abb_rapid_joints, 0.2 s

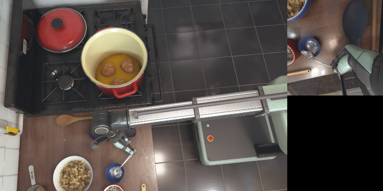R joints -1 87 211 211 20 -108 55, 781 127 62, -61 67 -41, 21 -36 -91, 0, tips 14 40 124, 24 50 126, 5 52 125, -11 43 56. Torso joints 700. Camera 739 177 1059, -4 -29 -96, -100 10 1
MoveAbsJ [-1.3,86.7,211.1,211.1,20.4,-107.6,54.7], vmax, fine, tool0;
g_MoveTo 0.0;
Set_thumb [14.1,39.9,124.0];
Set_index [23.7,50.1,125.6];
Set_middle [5.5,52.5,125.2];
Set_ring [-10.7,42.8,55.5];
Set_torso [700.3];

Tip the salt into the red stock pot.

MoveAbsJ [-1.3,86.7,210.8,210.8,20.4,-107.4,54.6], vmax, fine, tool0;
Set_thumb [16.6,56.9,117.2];
Set_index [20.9,40.2,121.5];
Set_middle [5.4,43.5,120.2];
Set_ring [-10.2,42.4,55.7];
